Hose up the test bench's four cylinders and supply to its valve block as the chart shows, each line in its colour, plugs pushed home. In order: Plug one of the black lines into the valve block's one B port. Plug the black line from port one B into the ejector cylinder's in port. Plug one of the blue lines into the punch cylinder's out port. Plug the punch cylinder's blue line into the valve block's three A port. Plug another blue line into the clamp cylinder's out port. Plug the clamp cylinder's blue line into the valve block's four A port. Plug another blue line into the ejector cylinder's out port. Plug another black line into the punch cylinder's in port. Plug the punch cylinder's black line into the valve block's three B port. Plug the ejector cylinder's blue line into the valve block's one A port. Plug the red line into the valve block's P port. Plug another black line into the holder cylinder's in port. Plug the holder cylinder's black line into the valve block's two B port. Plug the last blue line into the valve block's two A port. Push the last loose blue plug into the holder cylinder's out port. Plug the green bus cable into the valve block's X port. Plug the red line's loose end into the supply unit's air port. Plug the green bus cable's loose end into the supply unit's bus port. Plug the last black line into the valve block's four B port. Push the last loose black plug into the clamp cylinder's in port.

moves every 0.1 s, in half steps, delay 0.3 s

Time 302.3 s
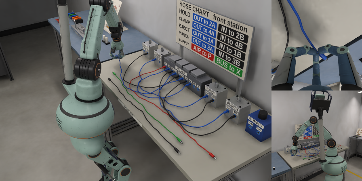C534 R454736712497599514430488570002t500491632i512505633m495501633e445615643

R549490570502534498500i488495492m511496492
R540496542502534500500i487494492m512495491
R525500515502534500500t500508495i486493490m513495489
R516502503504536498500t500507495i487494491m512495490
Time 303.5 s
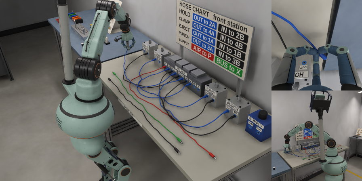C534 R474732739509599513504486599002t500491632i512505633m495501633e450629657

R513506484500536500500
R515508485500536500500
R515508487500534500500
R514508489500534498500
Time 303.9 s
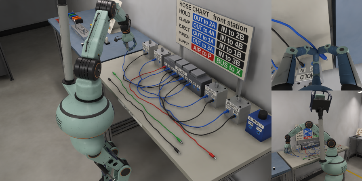C534 R476733736513599511530485594002t500491632i512505633m495501633e450629656

R516508491500534498500i489496493
R520510491500528500500
R524514491500518500500
R530518493500508500500
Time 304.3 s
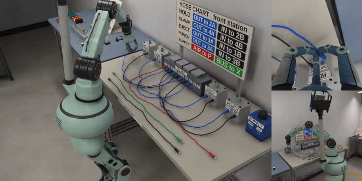C534 R479735733516598507555485582002t500491632i512505633m495501633e451629656

R534520497
R522512499
R508504500
R500500500
